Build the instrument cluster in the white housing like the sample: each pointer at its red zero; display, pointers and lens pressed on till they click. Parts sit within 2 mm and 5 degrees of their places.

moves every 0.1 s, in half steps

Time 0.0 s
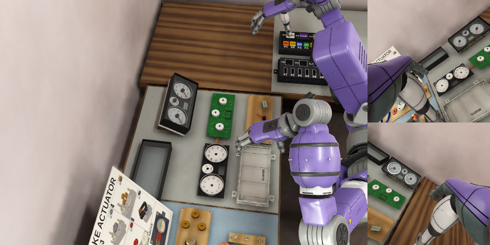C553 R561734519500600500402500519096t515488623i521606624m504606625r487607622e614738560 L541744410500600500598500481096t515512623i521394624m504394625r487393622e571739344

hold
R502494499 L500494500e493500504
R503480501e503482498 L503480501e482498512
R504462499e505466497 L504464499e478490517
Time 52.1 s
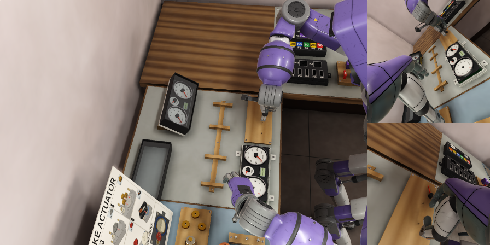C553 R558800482496599490534511593012t518528606i518566608m506544574r490540566e577722524 L522768381472595514498515401095t515508624i521398626m504398625r488397622e597743324

hold
hold
R498478501500504500500
R502460506500510500500
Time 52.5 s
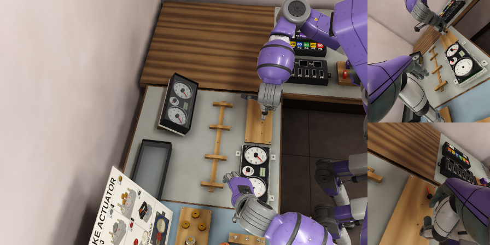C553 R558797482496599490536511593012t518528606i518566608m506544574r490540566e578721525 L522768381472595514498515401095t515508624i521398626m504398625r488397622e597743324

R505462516500530500500
R509480528502548499500
R509492532500558500500
R512498533500560500500e519502533
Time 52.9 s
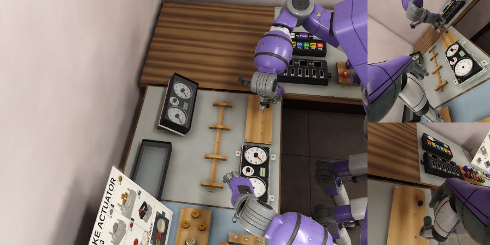C553 R560793488493599492566511574012t518528606i518566608m506544574r490540566e581719530 L522768381472595515498515401095t515508624i521398626m504398625r488397622e597743324

R512500533499560498500e521500532
R511502531499558498500
R509510532500558500500
R510520529500552500500
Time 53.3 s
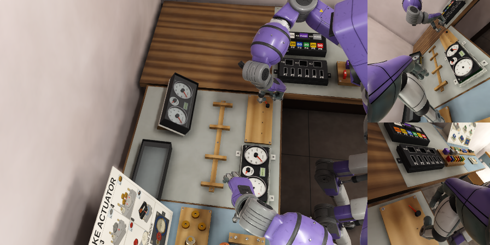C553 R562795495490599496591511540012t518528606i518566608m506544574r490540566e586721537 L522768381472595515498515401095t515508624i521398626m504398625r488397622e597744324

R508530519500534500500
R503536508500516500500
R499524503
R500510500
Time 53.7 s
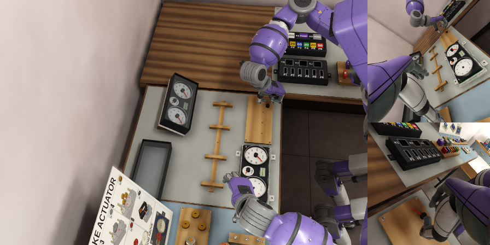C553 R562800497490599497595511529012t518528606i518566608m506544574r490540566e587724540 L522768381472595514498515401095t515508624i521398626m504398625r488397622e597744324

hold
hold
R500512500
R500526500
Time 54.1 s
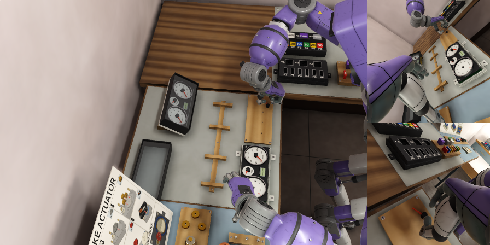C553 R563802497490599497595511529012t518528606i518566608m506544574r490540566e587725540 L522768381472595514498515401095t515508624i521398626m504398625r488397622e597744324

R500530500502500499500
R500526500
R499516498500500500500
hold
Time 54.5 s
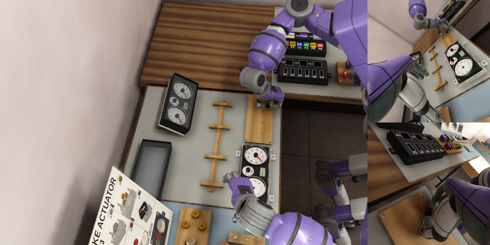C553 R562807497490599497595510529012t518528606i518566608m506544574r490540566e585728539 L522768381472595514498514401095t515508624i521398626m504398625r488397622e596744324

hold
Rt500503500i500497500
Rt500505500i500495500
Ri500495500
Ri501495500
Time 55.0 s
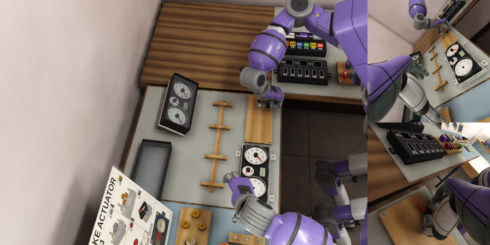C553 R562806497490599497595510529005t518532606i518561608m506544574r490540566e585728539 L522768381472595514498515401095t515508624i521398626m504398625r488397622e596744324

Ri501495500
Rt500502500i501494500
Rt500502500i500494500
Rt500500499i500498498
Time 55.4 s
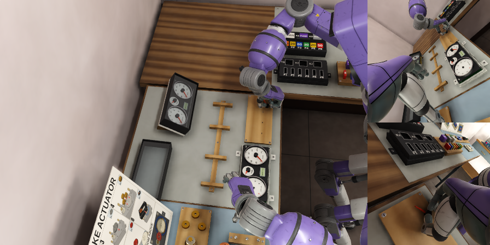C553 R562806497490599497595510529003t517533607i518557609m506544574r490540566e585728539 L522768381472595514498515401095t515508624i521398626m504398625r488397622e596744324

Rt501503498i501497497m500500498r500500498
Rm500500497r500500497
Rt501505498i501496498m500500497
Rt500505498i500494498m500500497r500500497
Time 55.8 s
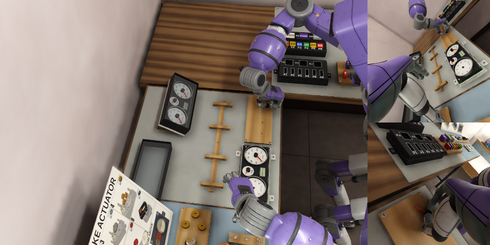C553 R562806497490599497595510529002t518533606i519557608m506544571r490540563e585728539 L522768381472595514498515401095t515508624i521398626m504398625r488397622e596744324

Ri500494497m500500497r500500497
Rt500506497i501493497m500500497
Rm500500497r500501497
R500498500
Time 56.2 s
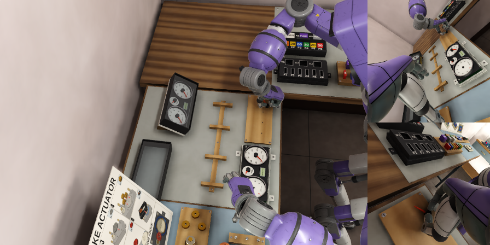C553 R562806497490599497595510529002t518533606i519557608m506544567r490541559e585728539 L522768381472595514498515401095t515508624i521398626m504398625r488397622e596744324

R500484500m500500497r500501497e504482499
R499464498500498500500
R498448489500488500500i501493496m500500497r500501498
R495444477500474500500
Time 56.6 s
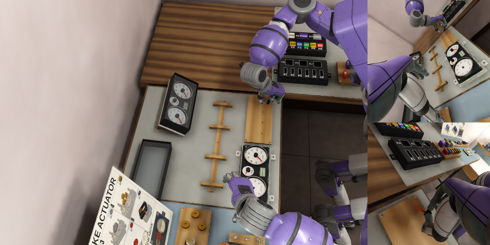C553 R562798495490599496593510535002t517534606i518557609m506544564r490542557e586723539 L522768381472595514498514401095t515508624i521398626m504398625r488397622e597743324

R488462460500454500500
R486486447500440500500m500501499r500501499
R485498441500432500500
R483500442500432500500e467494440
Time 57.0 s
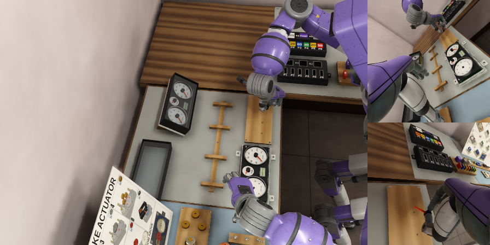C553 R559795484493599492569510572002t517534606i518557609m506545563r490543556e580721529 L522768381472595514498514401095t515508624i521398626m504398625r488397622e596743324

R482500440500432500500e472490439
R482500440500432500500e476492442
R484500439500432500500e480494448
R485500441498432501500e484496451
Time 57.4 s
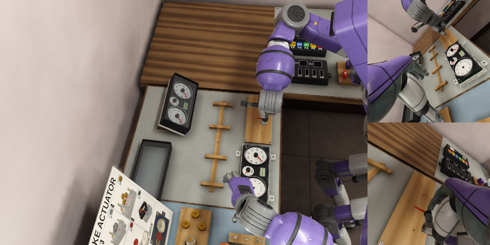C553 R556795471498600490526510596003t517534606i518557609m506545563r490543556e575719516 L522768381472595514498514401095t515508624i521398626m504398625r488397622e597743324

R485500441498434501500e487496456
R484500439498432501500e489496454
R482500440500432500500
R483500442500432500500
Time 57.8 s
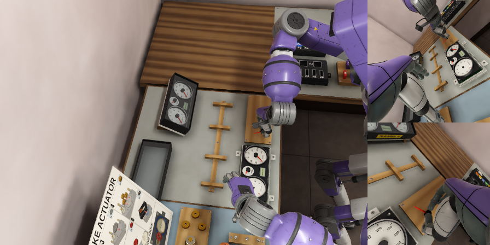C553 R552795458503599490475510596003t517534606i518557609m506545563r490543556e572718506 L522768381472595514498514401095t515508624i521398626m504398625r488397622e597743324

R485500441498432501500
R485500441498434501500
R485500441498432501500
R483500442498434501500e500494481
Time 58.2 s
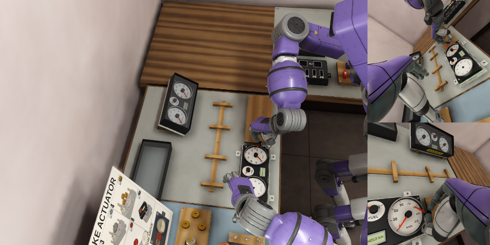C553 R549795445508599492431511572003t517534606i518557609m506545563r490543556e571718501 L522768381472595514498514401095t515508624i521398626m504398625r488397622e597743324

R484500439500432500500
R484500439500432500500
R484500439498432501500
R484500439498432501500
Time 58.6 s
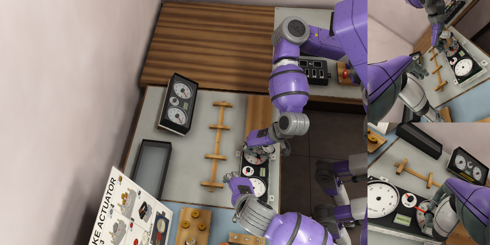C553 R546795432510599497405510530003t517534606i518557609m506545563r490543556e571718497 L522768381472595514498514401095t515508624i521398626m504398625r488397622e597743324

R485500441498432501500
R485500441498432501500
R485500441499434498500e491534504
R484500439499432498500e488544501
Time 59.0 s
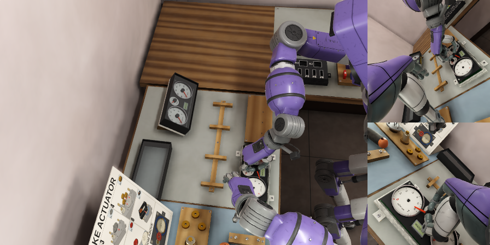C553 R543795419511599503403511481003t517534606i518557609m506545563r490543556e570722496 L522768381472595514498514401095t515508624i521398626m504398625r488397622e597743324

R485500441498432501500e487558499
R485502445498436501500e487574499
R490516459498454501500e489576495
R493528476500472500500e494566494
